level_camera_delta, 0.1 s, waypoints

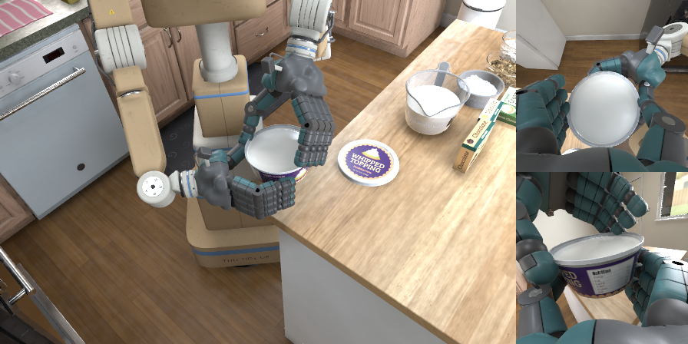R -6 675 587, 99 0 16, 16 15 -98, 105, tips 0 -69 180, 43 62 184, 14 62 184, -14 61 184, -43 61 184. L 0 601 590, -27 76 -59, -82 13 55, 134, tips 0 82 181, 43 -78 183, 14 -77 183, -14 -78 183, -43 -77 183. Camera 1710, -6 76 65, 100 7 0

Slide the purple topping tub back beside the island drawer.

R500500499499501500486t500536498i500485500m500484500r500485500l500485500 L500500501501501500495t500494501i500503500m500503500r500504500l500503500
